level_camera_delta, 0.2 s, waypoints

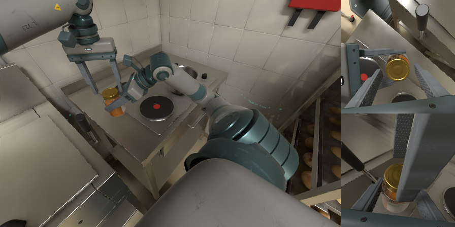R -238 363 407, -81 59 1, 1 0 100, 69. L -232 297 406, 0 100 -1, -99 0 -17, 79. Camera 492, 0 73 69, 100 0 0

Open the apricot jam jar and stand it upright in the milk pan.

R501498501500500500482 L500514500500500500500
